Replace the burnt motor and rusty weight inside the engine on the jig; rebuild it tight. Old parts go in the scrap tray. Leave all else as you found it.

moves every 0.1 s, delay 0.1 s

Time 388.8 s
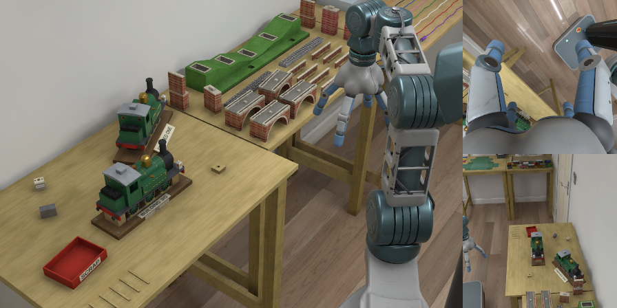C537 R565710564500600500449500414160t500407658i593500658m500593658r407500658e577654495

hold
B504500500
B513500498
B526500497
B538500495
B548500494
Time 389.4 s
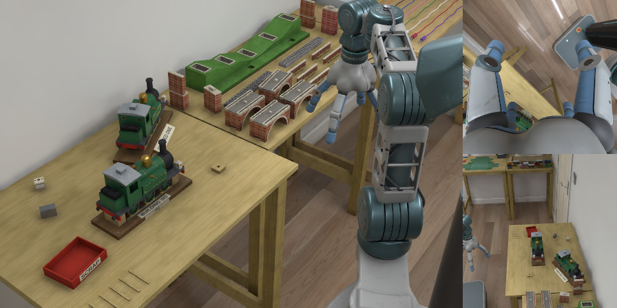C537 R559710568500600500449500414160t500407658i593500658m500593658r407500658e572654498

B555500493
B561499492
B563499492
B563499493
B559500495
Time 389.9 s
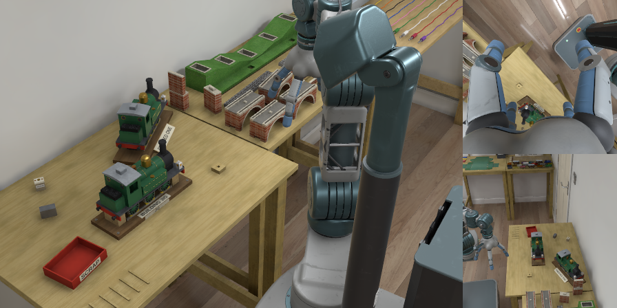C537 R535710585500600500446500416160t500407658i593500658m500593658r407500658e548654514

B553500495
B544500495
B533500495
B521500497
B509500499
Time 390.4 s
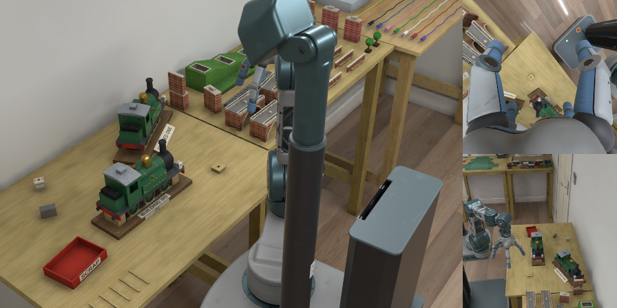C537 R517710599500600500445500417160t500407658i593500658m500593658r407500658e527654529

hold
hold
hold
hold
hold
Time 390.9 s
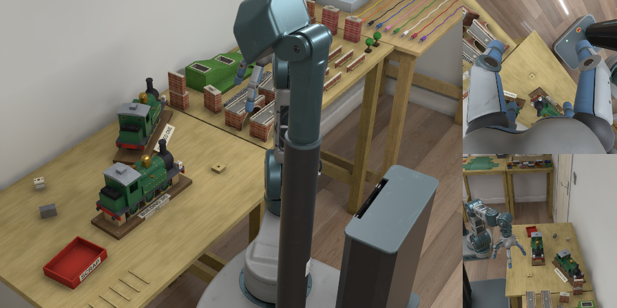C537 R516710599500600500445500417160t500407658i593500658m500593658r407500658e525654530

hold
B502500505
B508500519
R499500500 B516501538
R497500501 B522501552
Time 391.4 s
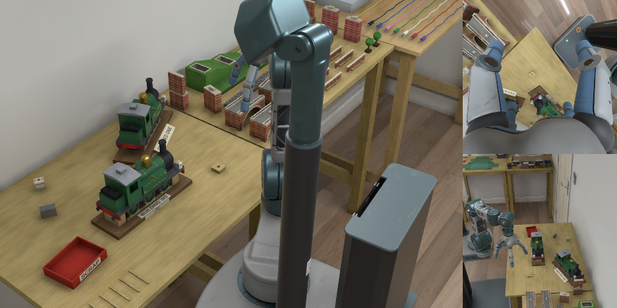C537 R511710600500600500447500415160t500407658i593500658m500593658r407500658e523654531

R497499500 B524501555
B521501548
B515501534
B506500514
R503500500
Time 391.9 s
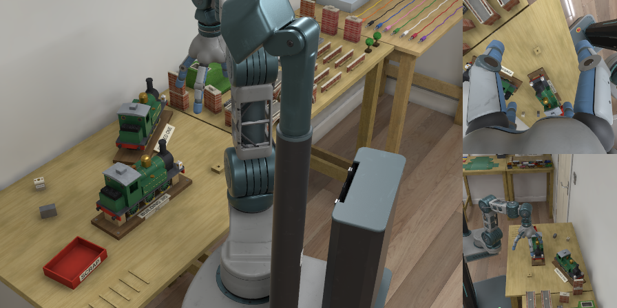C537 R480710600500600500463500407160t500407658i593500658m500593658r407500658e503654534

R503501500
hold
hold
hold
hold
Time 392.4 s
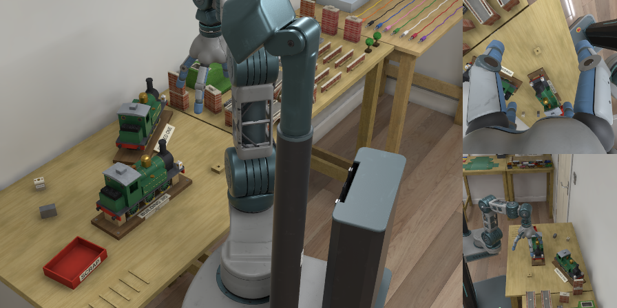C537 R481710600500600500462500407160t500407658i593500658m500593658r407500658e503654534

hold
R495497497500506500500t500506500i494500500m500494500r506500500e490500490
R489495492500513500500t500512500i488500500m500488500r512500500e486499484
R478496483500519500500t500511500i489500500m500489500r511500500e486500482
R471498477500522500500t500511499i489500499m500489499r511500499
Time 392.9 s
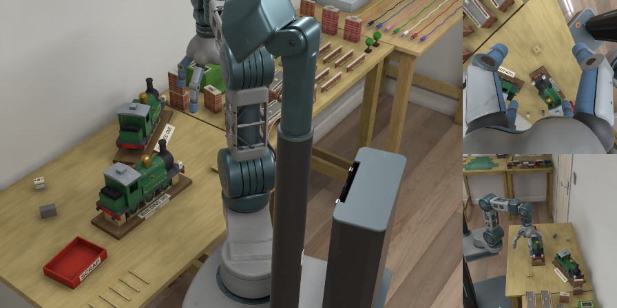C537 R478710598500600500451500413150t500416658i585500658m500585658r415500658e500654531

R465505473500523500500t500511500i489500500m500489500r511500500
R461510471500522500500t500511500i489500500m500489500r511500500
R459512470500521500500t500511500i488500500m500489500r512500500
R460513470500520500500t500502500i497500500m500498500r503500500
R460514470499519500500t500507500i490500500m500489500r510500500
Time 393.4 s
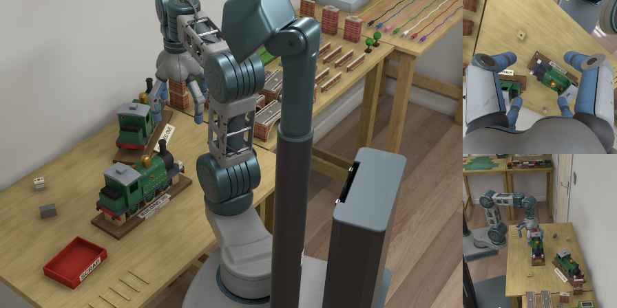C537 R459713584500600501421501438117t500433658i569500658m500569658r431500658e494654522

R461514470499518501500t500501500i499500500m500499500r501500500
R461516470500518501500t500507500i490500500m500490500r510500500
R461517471500518500500t500501500i500500499m500500499r500500499
R461518471500519500500t500499500
R463519472500519500500t500498500i503500500m500502500r497500500
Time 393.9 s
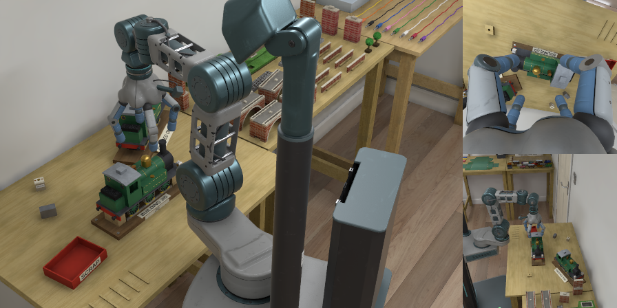C537 R439722569501600500405501468106t500437658i563500657m500563658r437500657e487655515

R467520475500515501500i501500500m500501500
R472519479500510501500
R481516486499505501500
R490513491
R496507497
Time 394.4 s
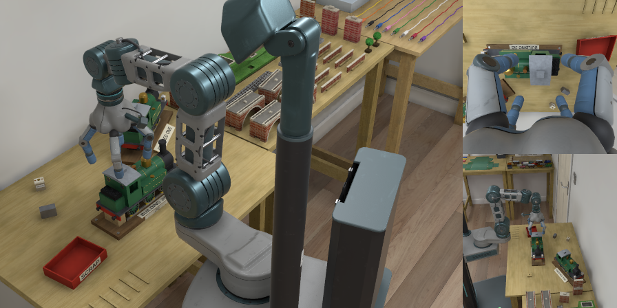C537 R424731558500600500401500487109t500436658i565500657m500564657r435500658e479654513

R499503499500500500500
hold
hold
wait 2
R502502502t500505500i495500500m500495500r505500500
R503506503
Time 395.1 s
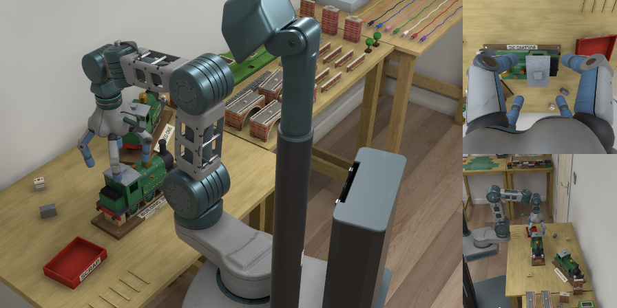C537 R424733557500600500401500487109t500436658i564500657m500564657r435500658e479654513

R503514502i495500500m500495500
R501520500t500501500i498500500m500498500r501500500
R500524500t500505500i492500500m500492500r508500500
R500525500t500502500i498500500m500498500r503500500
R500522500t500506499i491500499m500491499r509500499
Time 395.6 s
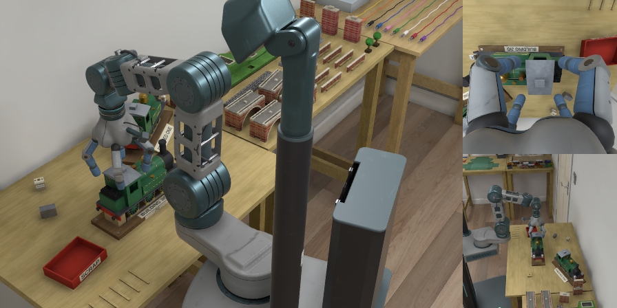C537 R425742558500600500401500487095t500443658i557500657m500557657r442500658e477654514

R500517500t500499500i502500500m500502500r499500500
R500509500
hold
hold
hold
hold
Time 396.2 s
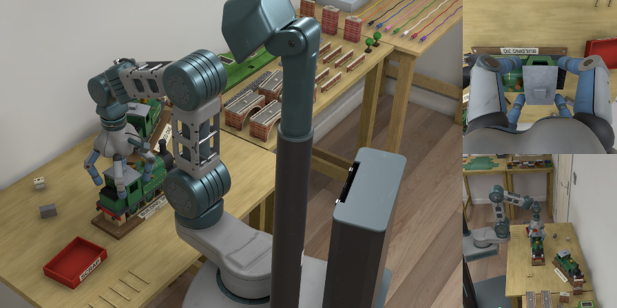C537 R425748558500600500401500487096t500442658i558500657m500557657r443500658e475654516

Rt500512500i488500500m500488500r512500500
hold
Rt500512500i488500500m500488500r512500500
Rt500512500i488500500m500488500r513500500
Rt500502499i497500499m500497499r504500499
Rt500506498i489500497m500489497r511500497
Rt500512496i481500494m500481494r519500494
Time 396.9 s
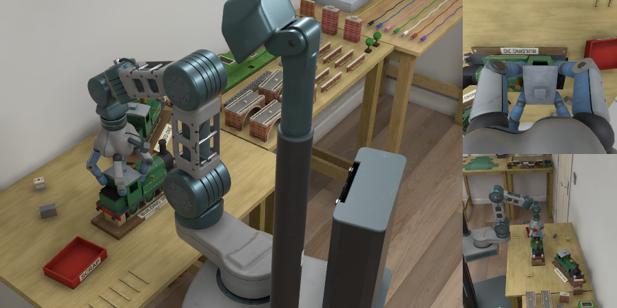C537 R425748558500600500401500487071t500456658i546500658m500546658r455500658e475654516

Rt500514496i478500494m500478494r522500493
R500497500i479500494
R500491500m500480494
R500483500
R500475499r520500494
R500469500
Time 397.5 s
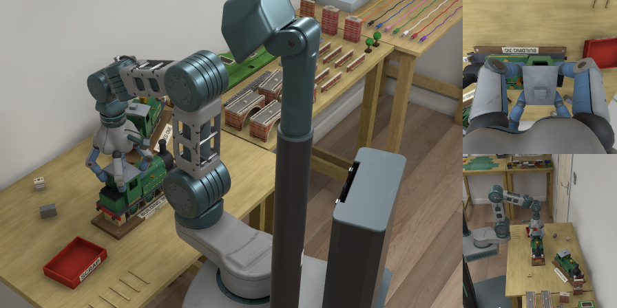C537 R425744558500600500401500487067t500457657i544500657m500544657r457500657e477654515

R500466500
R503470496
R507480488
R512492477
R517504466
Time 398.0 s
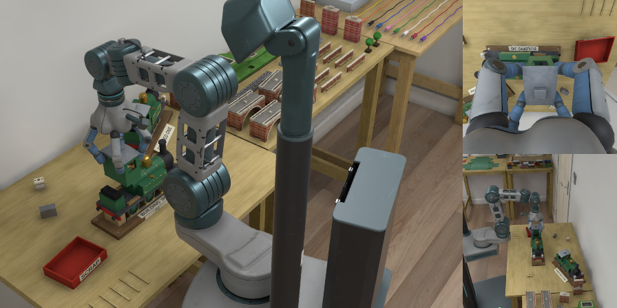C537 R426730556500600500401500487067t500457657i544500657m500544657r457500657e481654511

R520516461
R520527461
R516527471
R509518484
R504510493
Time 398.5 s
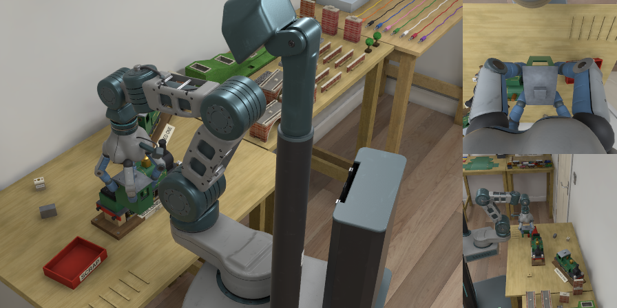C537 R435738538500600500401500487067t500457657i544500657m500544657r457500657e494660500

R502508496
R502508496
R502508497
R501508499e508498518
R500508499e518495540
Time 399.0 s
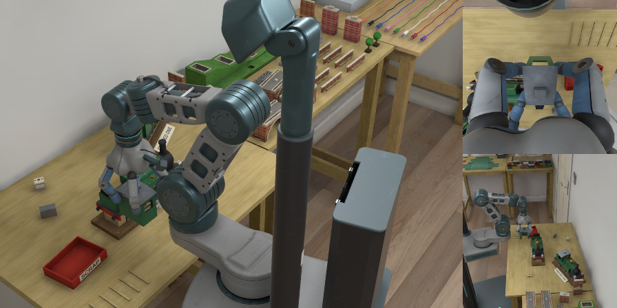C537 R436743535500600500401500487067t500457657i544500657m500544657r457500657e496661499

R503508496e521494549
R504508494e515495537
R503508494e508496523
R502513495e502495521
R502524495e495490528
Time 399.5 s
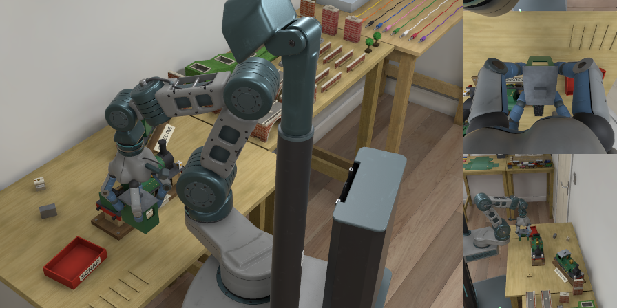C537 R437748534501600500401501488067t500457657i544500657m500544657r457500657e503658517

R503532495e487489528
R503530496e484491519
R501523498e486495510
R500514499e490498505
R500508500
